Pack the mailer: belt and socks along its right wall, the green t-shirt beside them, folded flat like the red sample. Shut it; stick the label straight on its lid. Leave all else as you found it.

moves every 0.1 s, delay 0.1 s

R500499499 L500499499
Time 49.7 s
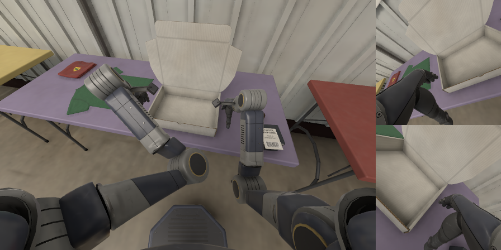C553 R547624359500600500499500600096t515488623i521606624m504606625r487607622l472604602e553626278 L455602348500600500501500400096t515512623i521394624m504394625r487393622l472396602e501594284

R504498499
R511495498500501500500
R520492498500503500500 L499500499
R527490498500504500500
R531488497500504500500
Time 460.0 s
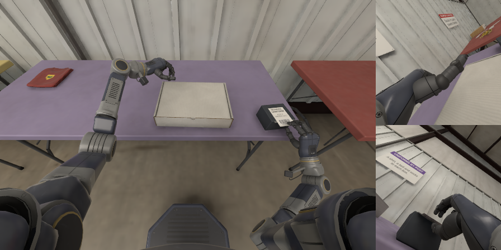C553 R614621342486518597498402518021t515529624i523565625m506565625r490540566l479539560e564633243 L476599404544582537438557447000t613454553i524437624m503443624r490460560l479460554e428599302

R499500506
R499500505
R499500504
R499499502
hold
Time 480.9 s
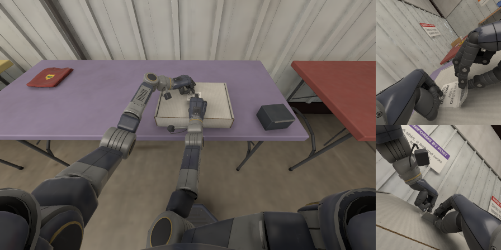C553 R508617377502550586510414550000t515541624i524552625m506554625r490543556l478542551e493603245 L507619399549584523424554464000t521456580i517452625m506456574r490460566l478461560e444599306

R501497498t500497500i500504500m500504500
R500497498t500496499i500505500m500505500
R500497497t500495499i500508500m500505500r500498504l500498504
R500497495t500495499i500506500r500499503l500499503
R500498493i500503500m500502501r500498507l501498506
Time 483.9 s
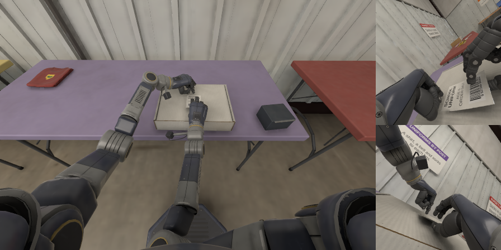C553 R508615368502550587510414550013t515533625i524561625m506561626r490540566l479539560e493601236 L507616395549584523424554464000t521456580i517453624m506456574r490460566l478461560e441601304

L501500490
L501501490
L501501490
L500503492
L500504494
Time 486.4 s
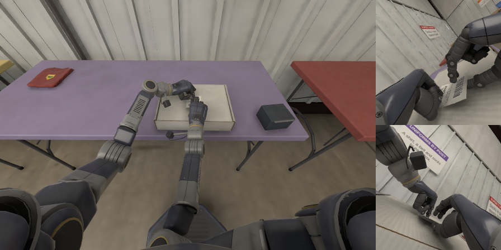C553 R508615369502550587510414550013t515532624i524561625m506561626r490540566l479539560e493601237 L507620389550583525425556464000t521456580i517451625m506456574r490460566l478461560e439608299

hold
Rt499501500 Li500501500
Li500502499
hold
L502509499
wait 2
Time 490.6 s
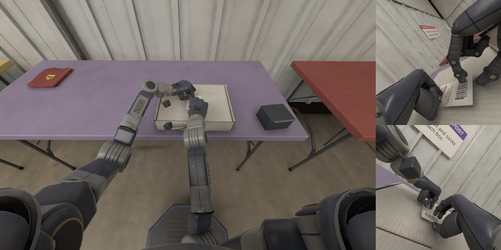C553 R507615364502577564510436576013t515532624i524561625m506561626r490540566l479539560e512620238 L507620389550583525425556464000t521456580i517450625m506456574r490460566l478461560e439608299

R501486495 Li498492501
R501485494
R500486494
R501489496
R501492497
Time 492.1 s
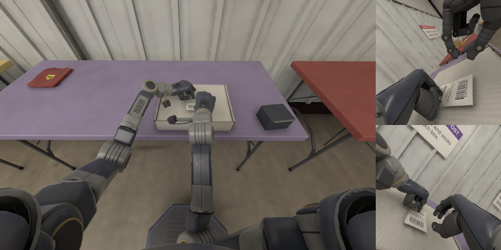C553 R516606363507577564514436575013t515532624i524561625m506561626r490540566l479539560e509619240 L507620389550583525425556464000t521456580i517450625m506456574r490460566l478461560e439608299

R524501506499505498500
R524502505500504498500
R524505505500503499500
R524507504500503500500
R523509503
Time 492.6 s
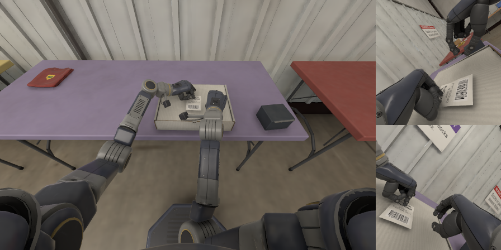C553 R529607366514577562518436575013t515532624i524561625m506561626r490540566l479539560e510620245 L507620389550583525425556464000t521456580i517450625m506456574r490460566l478461560e439608299

R522510503
R518510502
R513508501
hold
R502501500
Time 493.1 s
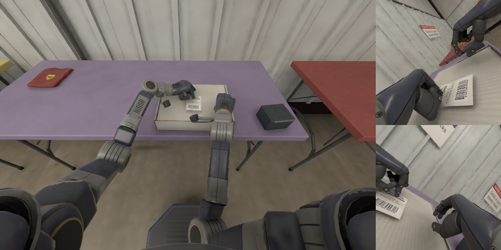C553 R538612367515577562518436575013t515532624i524561625m506561626r490540566l479539560e516624246 L507620389550583525425556464000t521456580i517450625m506456574r490460566l478461560e439608299

R501500500
hold
Rt500501500i500501500 Li499493501
Rt514505500i502513502m500505502r500500501
Rt538522492i503541498m501521505r499500517l500499504
Rt549539477i503563486m500563498r496527548l496507529
Rt537552462i501563474m499576484r491578547l488542544
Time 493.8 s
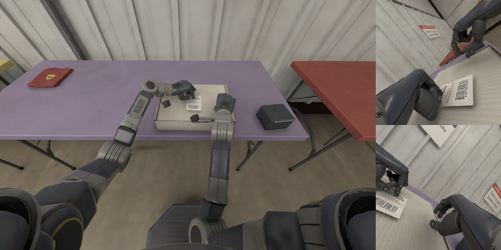C553 R538612367515577562518436575019t530538624i525575627m506567628r490539569l479539560e517624246 L507620389550583525425556464000t521456580i517450625m506456574r490460566l478461560e439608299

Rt506554456i500541477m497561478r493598517l477575526
Rt492536469i499518487m498535476r496576488l483572501
Rt491516487i500507494m499510492r500534482l495547483 Li499492501
Rt499499502i496492507m499495503l500513491
Rt497486510i491463523m499456520r501482512l501498501
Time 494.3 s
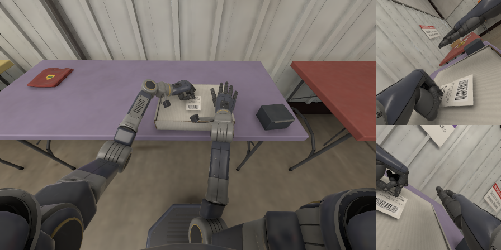C553 R538612367515577562518436575028t560602575i526639602m505649606r483638604l459616592e517624246 L507620389550583525425556464000t521456580i517450625m506456574r490460566l478461560e439608299

Rt488472513i491429526m500412503r504429514l507460515
Rt475460507i495421515m502408466r507404480l515428496
Rt467458496i499445502m502440450r506424454l516429469
Rt475468492i501470495m502480461r504468451l506458457
Rt485482494i501490497m501497486r501495476l504489471
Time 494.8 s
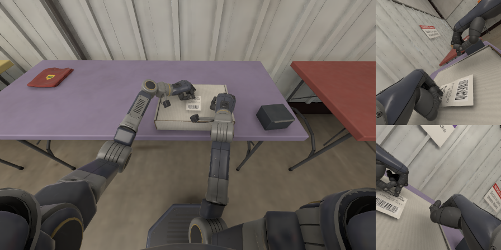C553 R538612367515577562518436575000t537563587i517558627m505546589r489545592l472549590e517624246 L507620389550583525425556464000t521456580i517450625m506456574r490460566l478461560e439608299

Rt494494497i500498499m500499496r500500492l504500492
Rt497497499i500498500m500500499r500500497l502501497
R501502500i499500500
R501504500t498499499i500499500
R500506500i500499500l500500499
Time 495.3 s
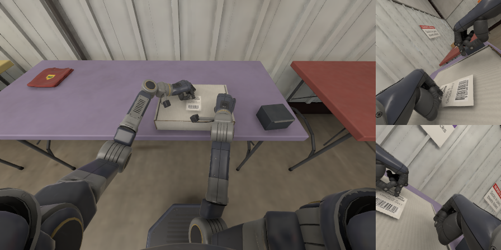C553 R538612367515577562518436575000t522544581i517548624m506544575r490540566l478539560e517624246 L507620389550583525425556464000t521456580i517450625m506456574r490460566l478461560e439608299

R500508500e510506497
R501508500e514508498
R502508500500499500500e512506498
R501509500e508504497
R500509500i500501500e505502497 Li498493501
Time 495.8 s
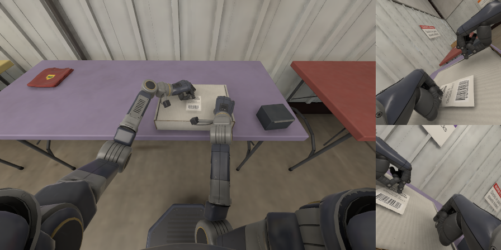C553 R538616367515577563518436575000t521544580i517547624m506544574r490540566l478539559e522627245 L507620389550583525425556464000t521456580i517450625m506456574r490460566l478461560e439608299

R500508500
R501508500i500501500
R501508500
R501508500
R501509500i500501500
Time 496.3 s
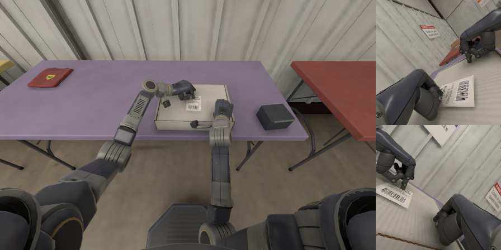C553 R538620367515576563517435574000t521544580i518546624m506544574r490540566l478539559e524628243 L507620389550583525425556464000t521456580i517450625m506456574r490460566l478461560e439608299

R501509501i500501500
R502509501i500501500 Li499494501
hold
hold
hold
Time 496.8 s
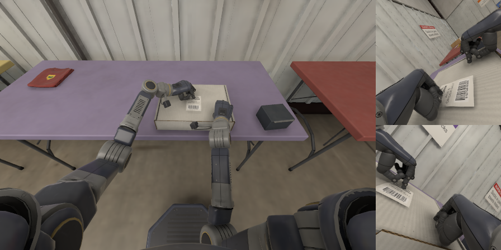C552 R538621367514576564517435574000t521544580i517549625m506544574r490540566l478539559e525628243 L507620390550583525425556464000t521456580i517449625m506456574r490460566l478461560e439608299

hold
L503507499
L503506497
L503505495
L503504492i499495501
Ri499500500 L503504490
L502504490i500499500
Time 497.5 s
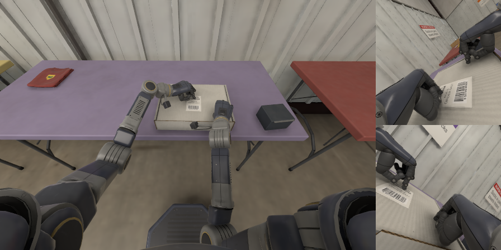C552 R537621367514576564517435574000t521544580i517548625m506544574r490540566l478539559e525628242 L507620388549583525425555464000t521456580i516446626m506456574r490460566l478461560e439610298

L501503490
L501503490i500500499
L501503490i500501499
Ri500499499 L501503490i500502499
L501504491i500502499
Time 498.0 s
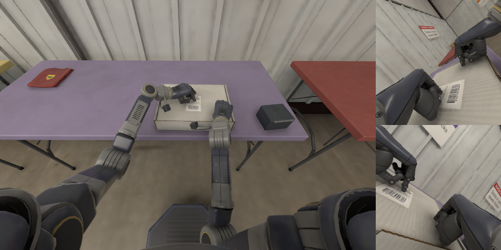C552 R537621367514576564517435574000t521544580i517549625m506544574r490540566l478539559e525628242 L507620383549583525425555464000t521456580i516446626m506456574r490460566l478461560e438613294

L501504491i500502499
L500504490i500502499
L500504490i500502499
L501504490i500502499
L501504490i500502499
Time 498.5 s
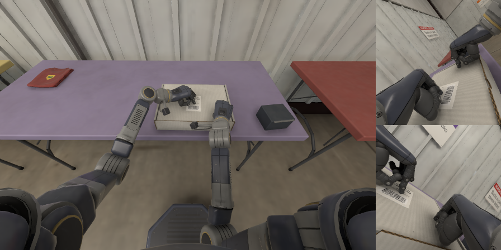C552 R537621367514576564517435574000t521544580i517548625m506544574r490540566l478539559e525628242 L507620378550583525425555464000t521456580i517448626m506456574r490460566l478461560e437616290

L501504490
L501504490
Ri500501500 L501504490i500501499e495504494
L501504490
L501504490
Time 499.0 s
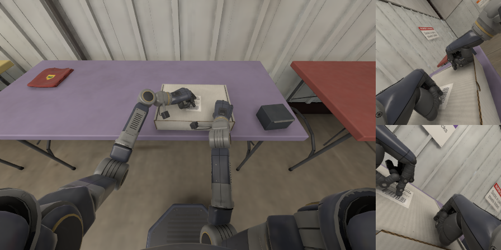C552 R537621367514576564517435574000t521544580i517548625m506544574r490540566l478539559e525628242 L507620374549583525425555464000t521456580i517450625m506456574r490460566l478461560e435618287

Ri499502500 L501504491
L501504492
L501504493i500500499
Ri499503500
hold
